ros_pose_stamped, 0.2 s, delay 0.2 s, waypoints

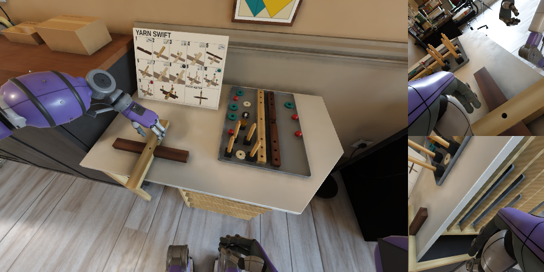R 172 -52 16, 23 96 -14, 70 -27 -66, 4, tips 15 37 124, 21 56 126, 4 57 126, -12 57 122. L 499 213 56, 0 0 -100, 17 99 0, 48, tips 15 -15 124, 23 -78 125, 6 -79 125, -10 -41 66. Base. Head 2 54. Camera 186 2 499, 58 2 -81, 3 -100 0
right_pose: {position: {x: 0.1723, y: -0.0523, z: 0.0163}, orientation: {x: -0.722, y: -0.224, z: -0.336, w: 0.561}}
right_gripper: {position: 0.0044}
right_thumb: {thumb_x: 0.0151, thumb_y: 0.0371, thumb_z: 0.1242}
right_index: {index_x: 0.0208, index_y: 0.0563, index_z: 0.1257}
right_middle: {middle_x: 0.0042, middle_y: 0.0565, middle_z: 0.1256}
right_ring: {ring_x: -0.0123, ring_y: 0.0569, ring_z: 0.1217}
left_pose: {position: {x: 0.4987, y: 0.2134, z: 0.0556}, orientation: {x: -0.086, y: -0.996, z: -0.001, w: 0.002}}
left_gripper: {position: 0.0483}
left_thumb: {thumb_x: 0.0149, thumb_y: -0.0152, thumb_z: 0.1245}
left_index: {index_x: 0.0233, index_y: -0.0785, index_z: 0.1252}
left_middle: {middle_x: 0.0062, middle_y: -0.0787, middle_z: 0.1251}
left_ring: {ring_x: -0.0098, ring_y: -0.0405, ring_z: 0.0659}
base: {forward: 0.0000, left: 0.0000, turn_left: 0.000}
head: {pan: 0.034, tilt: 0.949}

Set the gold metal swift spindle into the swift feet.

right_pose: {position: {x: 0.1728, y: -0.0526, z: 0.0162}, orientation: {x: -0.720, y: -0.229, z: -0.335, w: 0.562}}
right_index: {index_x: 0.0208, index_y: 0.0565, index_z: 0.1255}
right_middle: {middle_x: 0.0042, middle_y: 0.0561, middle_z: 0.1249}
right_ring: {ring_x: -0.0123, ring_y: 0.0576, ring_z: 0.1217}
left_pose: {position: {x: 0.5137, y: 0.1528, z: 0.0782}, orientation: {x: -0.022, y: -1.000, z: -0.002, w: 0.002}}
left_gripper: {position: 0.0367}
left_thumb: {thumb_x: 0.0150, thumb_y: -0.0212, thumb_z: 0.1242}
left_index: {index_x: 0.0232, index_y: -0.0742, index_z: 0.1252}
left_middle: {middle_x: 0.0061, middle_y: -0.0743, middle_z: 0.1251}
left_ring: {ring_x: -0.0098, ring_y: -0.0402, ring_z: 0.0655}
base: {forward: 0.0000, left: 0.0000, turn_left: 0.001}
